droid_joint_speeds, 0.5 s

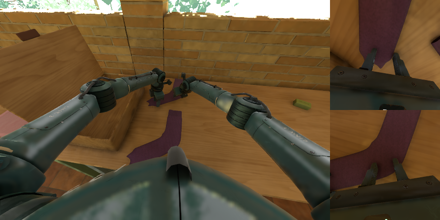R joints 70 1 -85 32 69 -42 10, 708 -31 18, 52 23 -82, 43 -90 1, 40. L joints 76 4 -92 37 75 -77 -27, 622 107 16, 9 10 -99, -89 -45 -12, 42. Torso joints 393. Base. Head 5 48. Camera 107 7 519, 67 6 -74, 9 -100 0

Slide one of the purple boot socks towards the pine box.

[0.00, 0.00, -0.01, 0.02, -0.02, 0.00, 0.03, 0.73, 0.00, -0.02, 0.01, -0.06, 0.01, 0.01, -0.04, 0.72, 0.000, 0.000, 0.000, 0.000, 0.00, 0.00]
